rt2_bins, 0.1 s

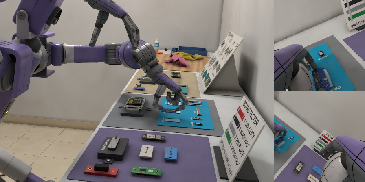R 442 -199 282, 0 0 -100, 100 0 0, 96, tips 15 -12 123, 21 106 124, 4 106 125, -13 107 122. L 620 -15 32, -3 -24 -97, -100 7 1, 29, tips 16 -17 107, 16 -78 107, 7 -44 63, -10 -42 56. Base. Camera 554 -1121 396, -4 97 -26, 100 6 4

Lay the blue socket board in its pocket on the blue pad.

0 128 128 128 128 128 128 0 128 128 128 128 128 128 128 128 128 128 128 128 130 127 124 128 128 128 218 128 128 128 128 128 128 128 128 128 128 128 128 128 128 128
